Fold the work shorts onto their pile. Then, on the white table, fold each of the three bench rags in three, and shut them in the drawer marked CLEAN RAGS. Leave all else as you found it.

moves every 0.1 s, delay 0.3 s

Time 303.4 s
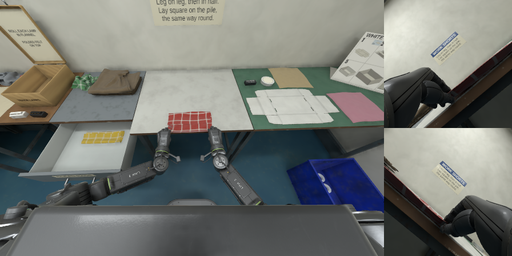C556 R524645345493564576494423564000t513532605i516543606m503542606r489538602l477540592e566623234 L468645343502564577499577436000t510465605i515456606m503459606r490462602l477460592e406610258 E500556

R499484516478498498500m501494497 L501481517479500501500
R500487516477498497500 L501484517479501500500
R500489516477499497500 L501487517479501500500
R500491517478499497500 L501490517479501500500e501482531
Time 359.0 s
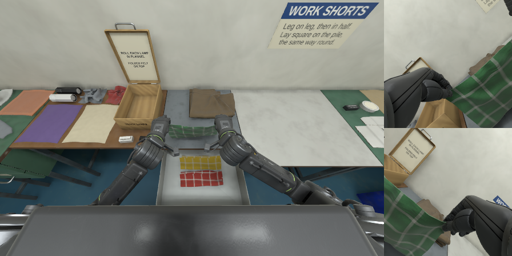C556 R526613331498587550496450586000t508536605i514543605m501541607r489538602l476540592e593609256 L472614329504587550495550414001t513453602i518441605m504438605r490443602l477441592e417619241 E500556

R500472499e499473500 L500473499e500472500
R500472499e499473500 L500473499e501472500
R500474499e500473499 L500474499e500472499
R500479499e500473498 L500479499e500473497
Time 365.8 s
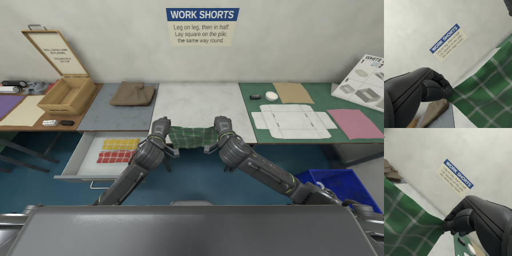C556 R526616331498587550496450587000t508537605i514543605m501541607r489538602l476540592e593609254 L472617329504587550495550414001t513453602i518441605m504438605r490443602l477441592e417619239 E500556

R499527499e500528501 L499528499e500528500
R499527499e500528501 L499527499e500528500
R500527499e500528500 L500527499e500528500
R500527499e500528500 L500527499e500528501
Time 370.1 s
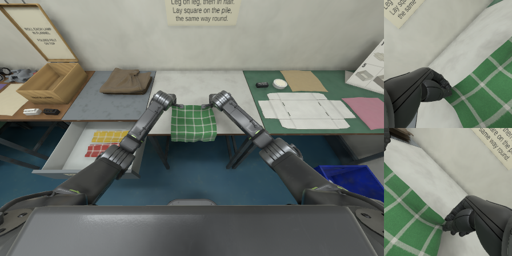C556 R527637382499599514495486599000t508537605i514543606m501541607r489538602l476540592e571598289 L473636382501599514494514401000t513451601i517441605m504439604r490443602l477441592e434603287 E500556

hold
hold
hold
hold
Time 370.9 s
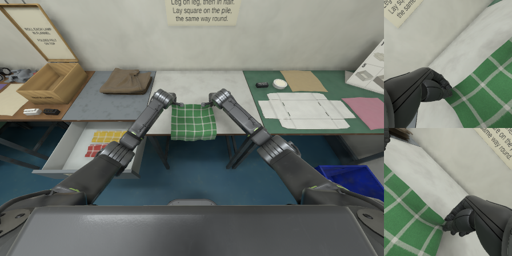C556 R527637383499599514495486599000t508537605i514543606m501541607r489538602l476540592e570598290 L473636383501599514494514401000t513452602i517441605m504438605r490443602l477441592e434603288 E500556

R500499499
hold
hold
hold
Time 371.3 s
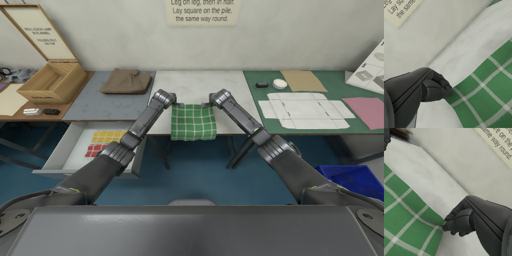C556 R527637383499599514495486599000t508537605i514543606m501541607r489538602l476540592e570598290 L473637383501599514494514401000t513452602i517441605m504438605r490443602l477441592e434603288 E500556

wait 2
R500499501 L500499501
R500499504 L500499504
R501500508 L500499508
R501500510501500499500 L499500511
R502500512 L499500513
R502499513 L499500514
R502499511 L500499512500500500500
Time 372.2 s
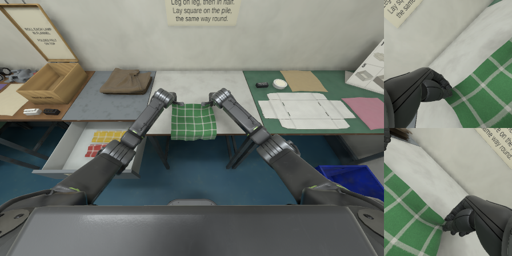C556 R527637385499599514495486599000t508537605i514543606m501541607r489538602l476540592e569597291 L473637386501599514494514401000t513452602i517441605m504438605r490443602l477441592e435601289 E500556

R501499508 L499500509
hold
L500499502
R500499500
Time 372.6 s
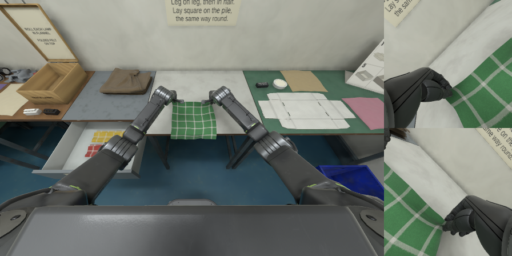C556 R528637389500599514495486599000t508537605i514543606m501541607r489538602l476540592e567595293 L473637390501599514494514401000t513452602i517441605m504438605r490443602l477441592e438598292 E500556

hold
hold
hold
hold
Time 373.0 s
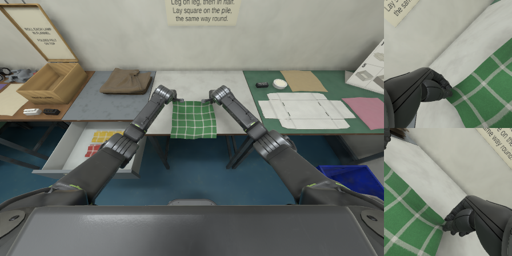C556 R528637390500599514495486599000t508537605i514543606m501541607r489538602l476540592e566595294 L473637391501599514494514401000t513452602i517441605m504438605r490443602l477441592e438598293 E500556

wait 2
R501499496502500500500 L500498495502499500500
R501498492504500500500 L500496490504499500500
R501498487507500500500 L500494482507500500500
R500497482510500501500 L500492476510500500500
R500498479512500501500e518516479 L499493472513500499500t500499500i500502500
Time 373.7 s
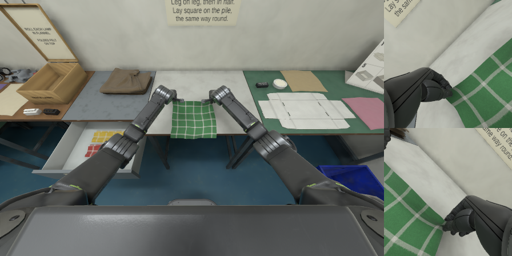C556 R528637389500599516495484599000t508537605i514543606m501541607r489538602l476540592e567596293 L473637390501599516495516401000t513452602i517441605m504438605r490443602l477441592e438599292 E500556

R501499477513500501500 L500496470514500499500t501497499m500501499
R501500476514500501500 L500498470515500499500t501496498i500503499
R500501475515500501500 L501500469515500499500t501494497i500504499m500502499
R500502475516500501500 L501501470516500499500t501493497i500505499
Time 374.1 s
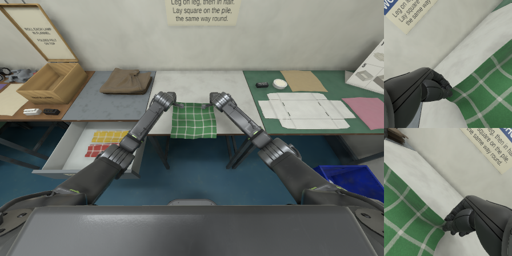C556 R528636384499596528496472596000t508537605i514543606m501541607r489538602l476540592e573601286 L473634383501596528495528404000t513452602i517442605m504439605r490443602l477441592e432606283 E500556

R500503475516500501500 L501502470516500499500t501492497i500506499m500502500
R501504476516500501500 L500505471516500499500
R501507476516500501500 L500509471515500499500e499517461
R501509477516500501500 L501513472515500499500e503516460
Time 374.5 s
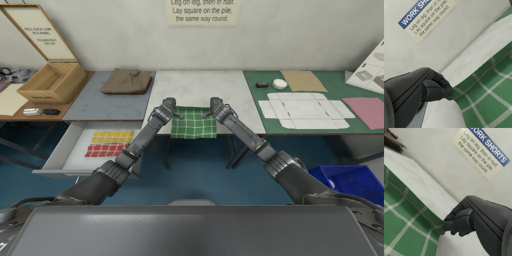C556 R528637377498590543496457590000t508537605i514543605m501541607r489538602l476540592e576607277 L473635374502590544495544410000t514451602i518442605m504440604r490443602l477441592e429614271 E500556

R500510477515500501500 L501515473515500499500l500501500e508516459
R500512478515500500500 L501517474515500500500e514515459
R501513479514500500500 L501517475514500500500t500495498i500505499e515512462
R501513482512500500500 L501516479512500500500t501493497e513508470
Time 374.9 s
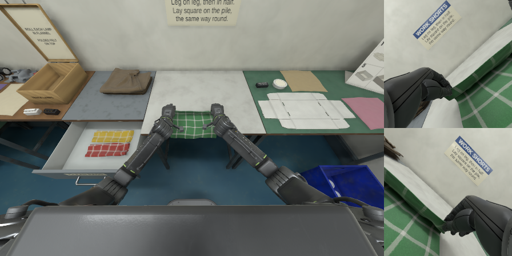C556 R528639370497581558497442581000t509536605i514543605m501541607r489538602l476540592e576614265 L473638366503581558496558419000t514451601i518442605m504440605r490443602l477441592e429619258 E500556

R500511486509500500500 L501513484509500500500t500497499i500503499m500500499e509505478
R500507491 Lt500499499i499502499m500499500
R500503495503500500500 L500504495t499501500i499501499
R500501498
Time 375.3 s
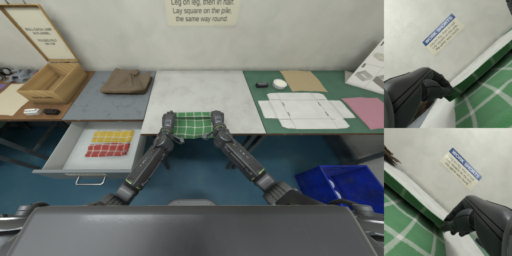C556 R529643365497573569497431573000t509536605i514543605m501541607r489538602l476540592e573618256 L473642360503572569496569428000t514451601i518442605m504440605r490443602l477442592e433622248 E500556

Li500502500
hold
hold
R500498498 L500499499r500501500
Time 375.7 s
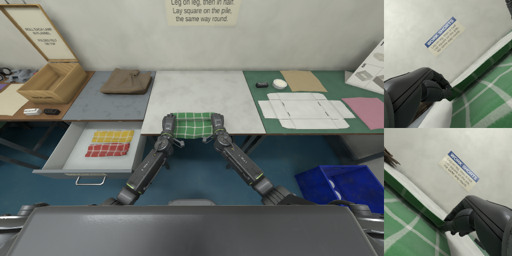C556 R529644364497571570497430571000t509536605i514543605m501541607r489538602l476540592e572619254 L473644359503571570496570429000t513452602i517441605m504439605r490443602l477442592e434623246 E500556

Rt505512496i502492497m502498497r500504500l499504501 L500498498501501499500t500506502m500501500
R500497497t504498499i503503500m502507498r499512501l499509501 L500497497t500516503i500502500m500504500
R500497496t504488499i502514501m501513499r500514500l500516500 L500497497t500522502i500503500m500505500
R500497495501500501500t503486499i501514500m501511499r500515501 L500497497t500519501
R500498494t502488499i501511499m501509499r501508499 L500498496501500500500
R500498493502500501500t500495500i500503499l501503500 L500498495
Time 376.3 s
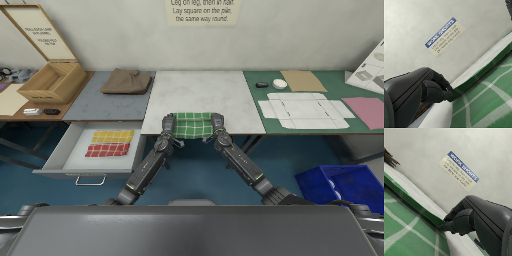C556 R529643364497571570497430571000t510535605i517544605m503546606r489545603l476546593e572619254 L474643358504571571496571429007t513461604i518443605m504441605r490444602l477442592e433623245 E500556

R500497492m500501500l501501500 L500498494502500500500
R500497486502500500500 L500497490503500500500
R500497480503500500500 L500497485503500500500
R500497472503500500500e508502478 L500496478503500500500
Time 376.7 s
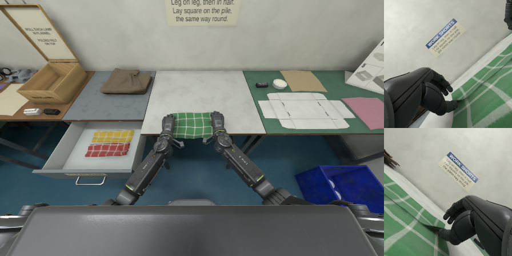C556 R529643362496570571497429570021t513523604i518556605m504556605r490556602l477557592e572620252 L474643357504570571496571430019t513476604i518445605m504444605r490444602l477442592e433623244 E500556

R499496466504500500500e509501473 L501497473503500500500
R498497462505499500500 L501498469505500500500
R499499460506499500500 L501499466506501499500
R499500459507498500500 L501500464507501499500
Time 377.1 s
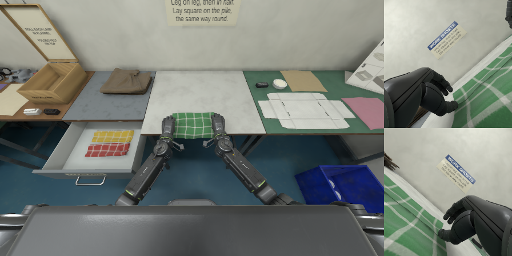C556 R529642356497568573497427568020t512523604i517556605m503555605r490556602l477557592e574620245 L474642352505568573496573432020t513477604i518445605m504444605r490444602l477442592e433623238 E500556

R499501459508498501500 L501501464508501499500
R499503460509499501500 L501504465509501500500
R499506463510500501500 L501506467510501500500
R499510466511500501500 L502510469511501499500
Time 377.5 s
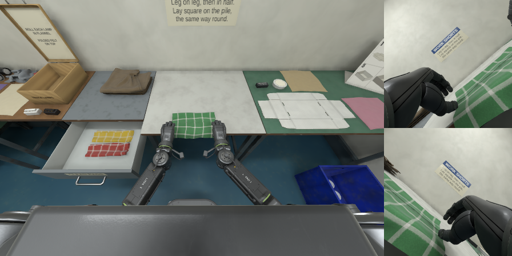C556 R528641344496563577496423563020t512523604i517556605m503555605r490556602l477557592e577620234 L474641342506563577496578437020t513477604i518445605m504444605r490444602l477442592e433623228 E500556

R498513469511500501500 L501512471511501499500
R499510478 L501510479
hold
R500502495502499500500 L500502495502500500500
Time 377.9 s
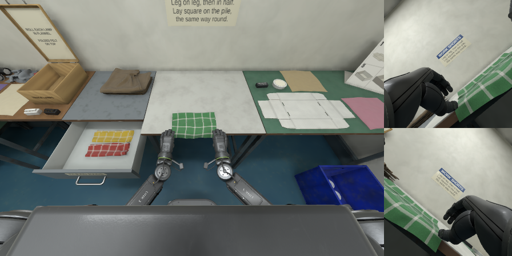C556 R528643332495555584497416555020t512523604i517556605m503555605r490556602l477557592e580619228 L474643332506555584496584446020t513477604i518445605m504444605r490444602l477442592e426621224 E500556

hold
hold
hold
R500502499501500500500t500497500i500503500m500504500r500503500l500504500 L500502500501500500500t500503500i500496500m500497500r500497500l500497500
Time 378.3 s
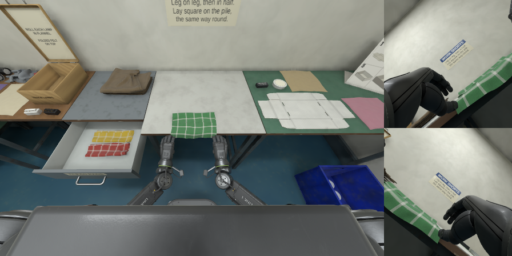C556 R528645328494550586497413550020t512523604i517556605m503555605r490556602l477557592e580618228 L474645328507550586496587450020t513477604i518445605m504444605r490444602l477442592e424620224 E500556

R500505499t500491500i500509500m500509500r500509500l500509500 L499505500502500500500t500509500i500491500m500491500r500491500l500492500
R500509500503501500500t500486500i500514500m500514500r500514500l500512500 L499508501503500500500t500514500i500486500m500486500r500488500l500487500
R500511501504501500500t500486500i500514500m500514500r500513500l500512500 L499511501504500499500t500515500i500486500m500486500r500487500l500489500
R500511502505500500500r500510500 L500511502504500499500r500490500
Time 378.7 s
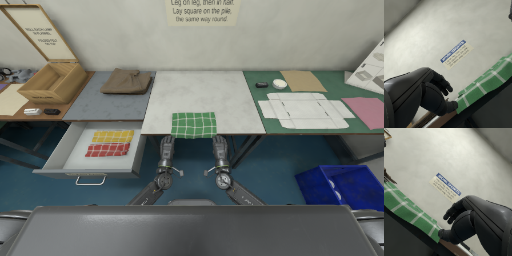C556 R528645328494549587497413549023t512522604i517557605m503557605r490557602l477559592e580618228 L474645328507549587496587451023t513478604i518443605m504443605r490442602l477440592e424620225 E500556

R500509503505500500500 L500510504504500499500
R500508507504500500500l500503499 L500508507504500500500l500499500
R500507511503500500500 L500507511504500500500l500499500
R500506515503500500500l500502500 L500506515503500500500l500499500
